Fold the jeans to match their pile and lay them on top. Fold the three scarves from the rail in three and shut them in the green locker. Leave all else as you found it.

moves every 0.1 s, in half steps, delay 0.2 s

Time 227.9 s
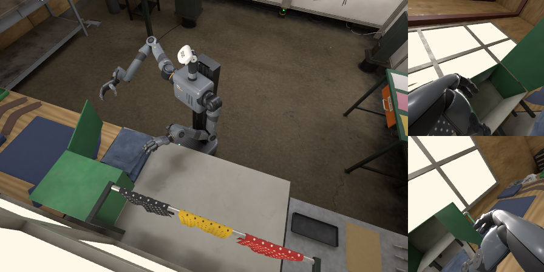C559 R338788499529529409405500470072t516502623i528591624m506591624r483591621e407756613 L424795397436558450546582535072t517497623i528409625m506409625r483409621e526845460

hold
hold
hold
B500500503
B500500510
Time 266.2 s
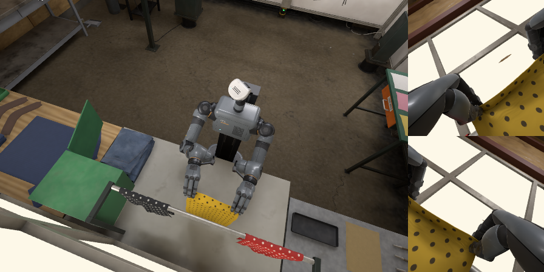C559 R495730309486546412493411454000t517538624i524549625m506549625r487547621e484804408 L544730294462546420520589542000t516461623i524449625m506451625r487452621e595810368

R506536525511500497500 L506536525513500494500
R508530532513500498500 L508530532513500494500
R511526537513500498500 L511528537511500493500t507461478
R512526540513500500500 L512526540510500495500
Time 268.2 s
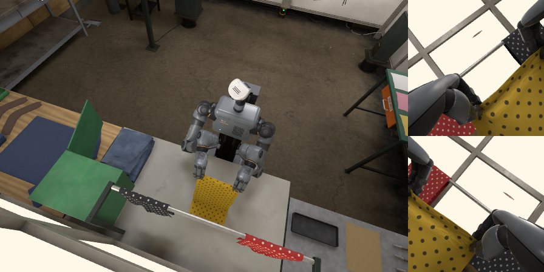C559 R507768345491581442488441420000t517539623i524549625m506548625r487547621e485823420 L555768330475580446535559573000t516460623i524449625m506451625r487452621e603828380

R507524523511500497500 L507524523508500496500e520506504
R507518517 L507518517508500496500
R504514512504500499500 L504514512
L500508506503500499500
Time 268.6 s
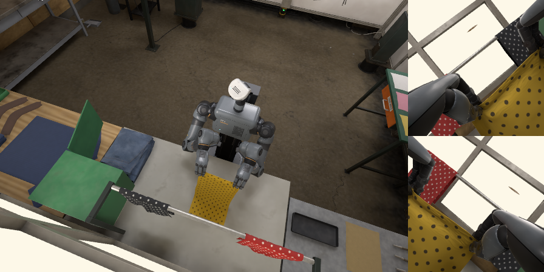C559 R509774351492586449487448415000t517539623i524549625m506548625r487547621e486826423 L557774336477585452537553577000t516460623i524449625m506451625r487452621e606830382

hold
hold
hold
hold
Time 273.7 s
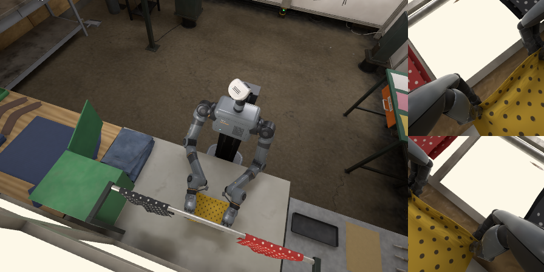C559 R493827301491577437489436424000t517539623i524549625m506547625r487547621e487834434 L542827286472577442533564569000t516460623i524449625m506451625r487452621e614840396

R504532508 L504530508
R504532514502500501500 L506530515503500499500
R508528521503500499500 L508528521
R510524528503500499500 L510526528504500499500
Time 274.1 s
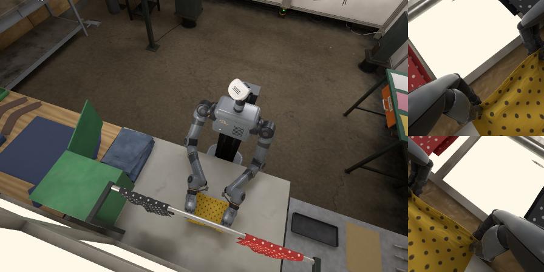C559 R494834303490577437489436424000t517539623i524549625m506547625r487547621e488836436 L542834288472577442533564569000t516460623i524449625m506451625r487452621e614841399

R510522535504500499500 L510522535
R511522537 L511522537503500499500
R510522539504500499500 L512522540503500497500e527508526
R512522540 L512522540505500497500e532506525
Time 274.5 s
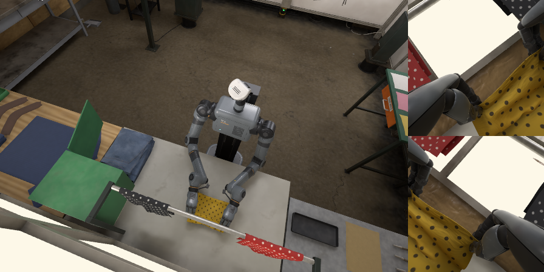C559 R496839309491579439488438422000t517539623i524549625m506547625r487547621e490839442 L544839294473579444534562571000t516460623i524449625m506451625r487452621e616844405

R513522538504500499500 L513522538
R511524537 L511524537503500499500
R510522535503500499500 L510522535503500497500
R508524532504500499500e498508531 L510522533
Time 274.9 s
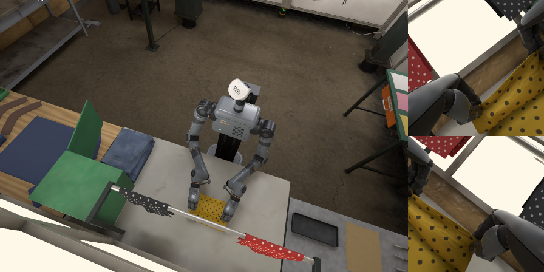C559 R499844318491580441488441420000t517539623i524549625m506547625r487547621e491842450 L547844303474580446535560572000t516460623i524449625m506451625r487452621e621846411

R508524532e499506529 L510524533504502499500
R510524533502500501500 L510524533504500499500
R510524533504500499500 L511524531503500499500e521502526
R510522533 L510522533503500499500e524500523
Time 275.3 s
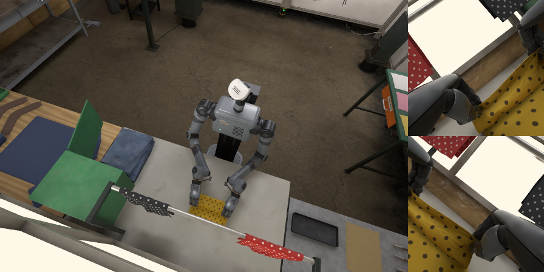C559 R501850325491582443488442419000t517539623i524549625m506547625r487547621e491845457 L549850311475582449536557574000t516460623i524449625m506451625r487452621e624847419

R511524531504500499500 L510522533505500497500
R511522531 L510524533
R508522532503500499500 L511522531503500499500
R507520530503500499500 L510520528503500499500
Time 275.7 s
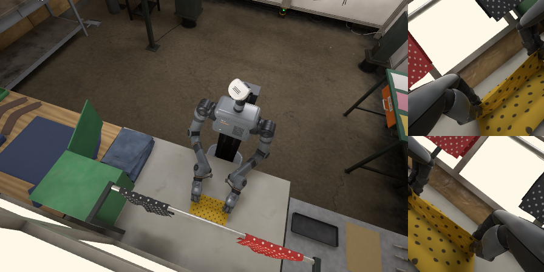C559 R503855333492583445488445418000t517539623i524549625m506547625r487547621e493846464 L551855318476584451536555575000t516460623i524449625m506451625r487452621e628847425

R507516523504500501500 L506516525503500499500
R505514516 L504512518503500499500
R504510512 L504510512
R502504507501500498500
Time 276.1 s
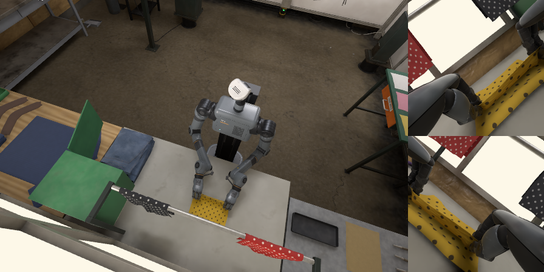C559 R505859339492584447488446416000t517539623i524549625m506547625r487547621e495847470 L553859324477584452537553576000t516460623i524449625m506451625r487452621e630847432

hold
L500500500
hold
Rt505537479m500488493r500501500 Lt506462479
R500498500t503526487i499485493m500496496r499506500 Lt504473487i499516492m500506495r500495500
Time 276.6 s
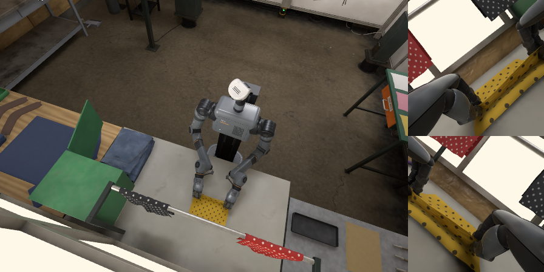C559 R505860340492585447487447416000t517539623i524549625m506547625r487547621e495847472 L553860325477585452537553576000t516460623i524449625m506451625r487452621e630847433

Rt501504497i500505499m500512500r499513501 L502498501t502496497i500497499m500490500r499489500
R500498500t500487500i502517501m500519501r499516500 L502496501t501514501i502484500m500485500r498480500
R499496502t500483501i502520500m500517501r498517500 Lt501518501i502482499m500480500r499486500
Rt500481502i502518499m500516500 L500496500t500521502i502482499m500484499r499491499
R502498501t500491501i501508499m500507499 Lt500509500i501493499m500493499r500495500
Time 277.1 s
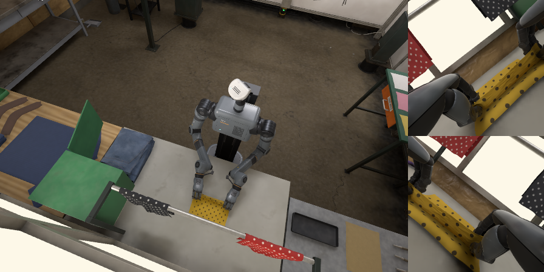C559 R505860340492585447487447416008t517536622i525559625m506560625r486561621e495847472 L554860325477585452537553576007t517464623i525440625m506440625r486438621e631847433

R502498501t500498500i500501500 L499496502t500502500i500499500m500499500
R500496500r500501500 Lr500497500
L500498500
R501498504t500498500i500502500m500503500r500504500 L501498503t500503500i500497500m500497500r500496500
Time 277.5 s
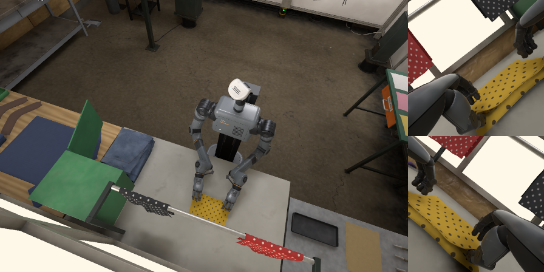C559 R505859340492585447487447416031t517523623i526571624m506570624r485569621e495847472 L554859325477585452537553576031t517477623i526429624m506430624r485431621e631847433

R506498519t500494500i501506500m500506500r499506500 L505498516t500506500i501494500m500494500r499494500
R512498535 L512498535
R514496547 L515496549t500503500
R515494549e498496546 L515494551
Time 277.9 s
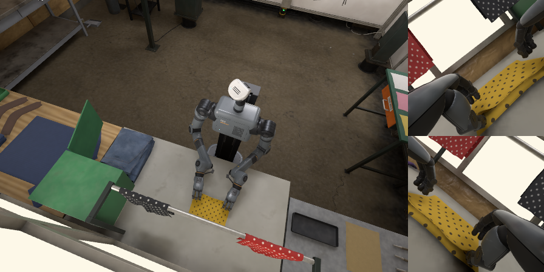C559 R506859343492585448487447416037t517520623i526573625m506574624r485574621e495847473 L554859328477585452537553576038t517480624i526426624m506426625r485426621e631847435

R511496531e461488523 L508496532r500499500
R503500509e426480495
Re412472479 L499502497
Re412464473
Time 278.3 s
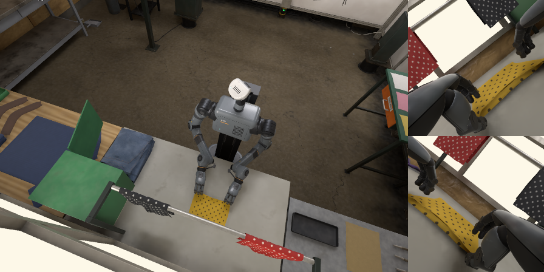C559 R509858351492585447487447416042t517518623i526576625m506576624r485576621e493846481 L557857337477585452537553576042t517482624i526424624m506424625r485424621e634846444

R502500501e416458468
Re421454465
Re426450461
Re432446458
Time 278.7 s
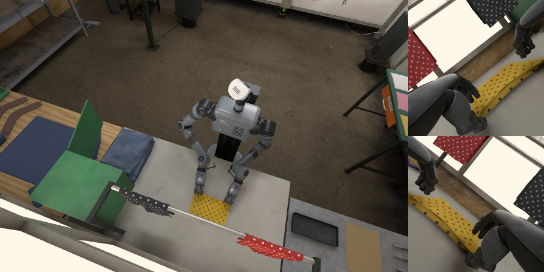C559 R509858351492585447487447416042t517518623i526576625m506576624r485576621e474839476 L557858336477585452537553576042t517482624i526424624m506424625r485424621e634845444

R501500498500498500500e439444455
Re445442455
R502500501e452440453
R501494503t500496500i500504500m500504500r500504500e463444458 L501496503t500504500i500496500m500496500r500496500
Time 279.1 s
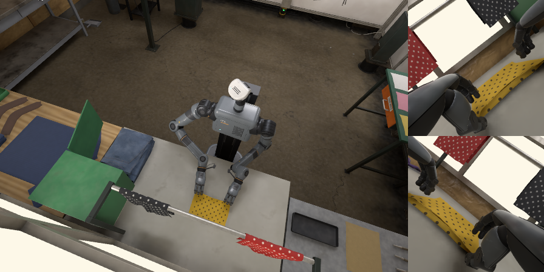C559 R509858351492584447487446416042t517518623i526576625m506576624r485576621e459827467 L557858336477585452537553576042t517482624i526424624m506424625r485424621e634846444

R502480507t500491500i501509500m500509500r499510500e476460477 L503482505t500510500i501491500m500490500r499491500
R503462509t500486500i501514500m500514500r499515500 L503464509t500515500i501486500m500485500r499486500
R502444507t500488500i501512500m500512500 L501442509r499488500
R501434504497498501500t500492500 L501432504497502501500i501493500
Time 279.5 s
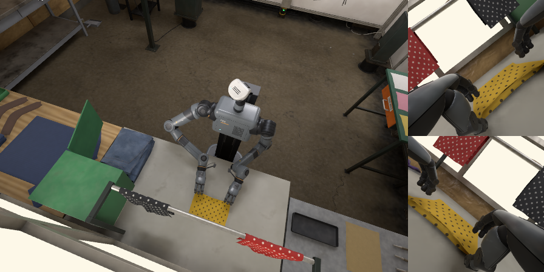C559 R509855352492585447487447416053t517512623i527582625m506582624r484582621e451816459 L557855337477585452537553576053t517488624i527418625m506418625r484418621e635845444

R499438502489494501500 L503438499491504508500t500503500
R501444496479490499500e487480515 L504446493484508511500
R500448494475488498500e489482515 L506448489479508512500
R501448490475488498500e491488516 L508450484479508514500
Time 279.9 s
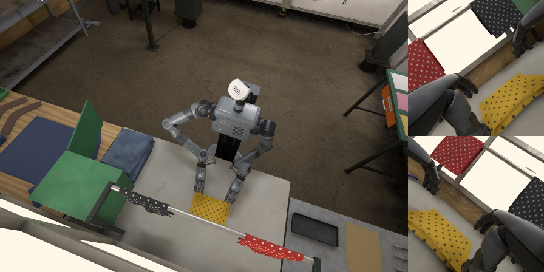C559 R509842352494581442490442419073t517502623i528591625m506591624r483591621e448812460 L558841337473582449537558573072t517498624i528409625m506409625r483409621e637845441

R502452486475488498500e494492513 L508450477480510517500
R500452481475488498500e495492509 L507452471480510515500
R501452479475486498500e497494503 L509454467479508514500
R502454475473486498500 L510454463479508514500
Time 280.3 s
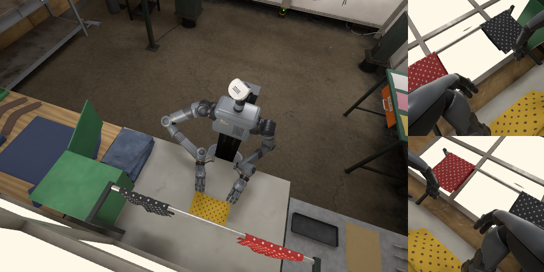C559 R510830349501569428496428431073t517502623i528591625m506591624r483591621e446808463 L558829333460569440535572560073t517498624i528409625m506409625r483409621e641844440

R502456473473488498500 L509456461480510515500
R505458472475488498500 L509458459480510515500
R506460470475488498500 L511462459478508516500
R504464470475488498500e504504480 L510466457478508516500
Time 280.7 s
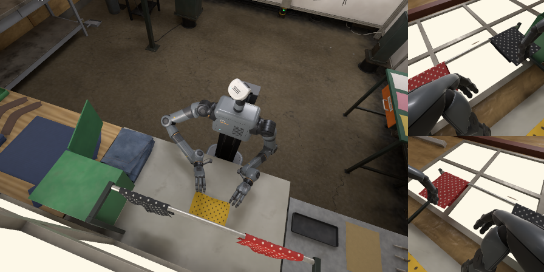C559 R510820344508555417501417444073t517502623i528591625m506591624r483591621e446809463 L560820326451556434531583547073t517498624i528409625m506409625r483409621e643844434

R503470472475488498500 L510470457479508514500
R506474470475486500500 L509474459479508514500
R507480471475486498500 L509480459480508515500
R507484473475490498500e503486459 L509482461480506515500
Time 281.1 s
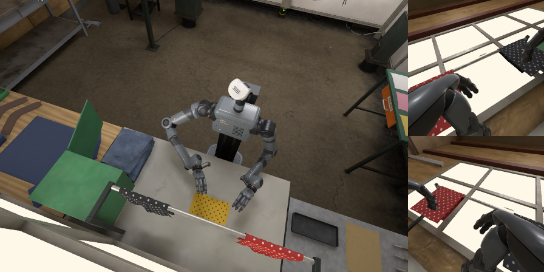C559 R512811337518537409505407464073t517502623i528591625m506591624r483591621e448810459 L562811315439537429523593529073t517498624i528409625m506409625r483409621e642844427

R509486473475500498500e512500458 L508486463480500515500
R513488473474506496500e526522460 L506490464480496515500
R516492471474510496500 L506492464480492515500
R516492470476512496500 L506492462480490517500
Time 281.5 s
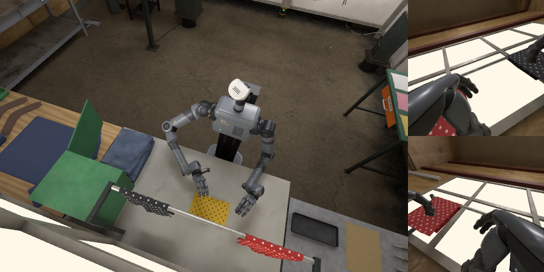C559 R514807330522518404505402483073t517502623i528591625m506591624r483591621e449809450 L564807306434519427513598514073t517498624i528409625m506409625r483409621e636845420

R518492470476512496500 L507494460480492517500
R519494468476512496500 L507494460480492515500
R519496466476512496500 L507496460480490515500
R521496467476512496500 L504498461482492515500
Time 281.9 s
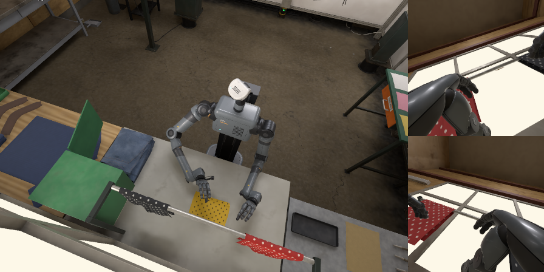C559 R517804324515501401502400499073t517502623i528591625m506591624r483591621e458816441 L565805299437501422502600500073t517498624i528409625m506409625r483409621e624846415

R520500471480510498500 L503498465485494514500
R516500476484508499500 L506500470486494510500e484490465
R510500482488506498500 L505500478489494509500e497492472
R508500488492504499500 L502500486494496506500e501492479
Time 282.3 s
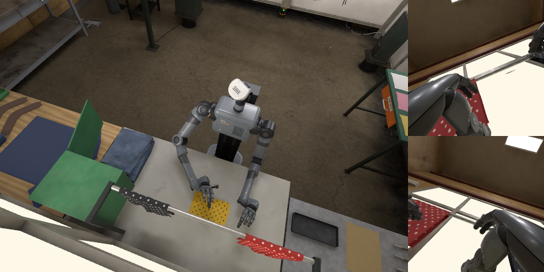C559 R521803316506481402500402519073t517502623i528591625m506591624r483591621e469820430 L567803289443482420490598485073t517498624i528409625m506409625r483409621e615845407

R504500495496502499500 L500500494
hold
hold
hold
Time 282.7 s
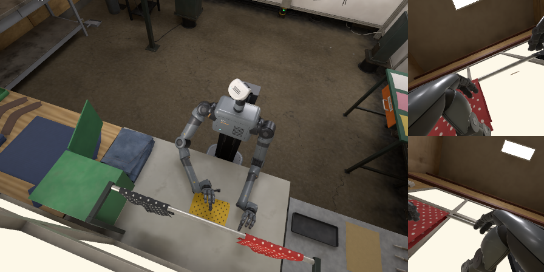C559 R522803314503476403500403524073t517502623i528591625m506591624r483591621e474821426 L567803287446476420487597480073t517498624i528409625m506409625r483409621e614843403

B501500502
B506500512
B514500530
R504502495 L503502497 B521501548
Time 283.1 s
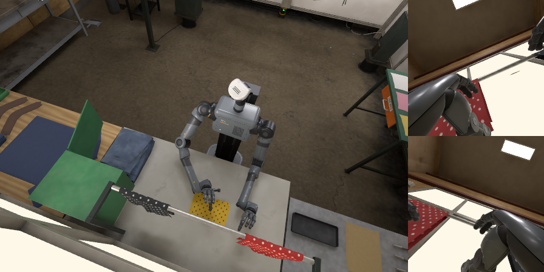C559 R522803314503476403499403524073t517502623i528591625m506591624r483591621e474821426 L568803286446476419487597480073t517498624i528409625m506409625r483409621e614843403

B526502560
L506504496 B529502563
L504500499 B528502559
B523501549
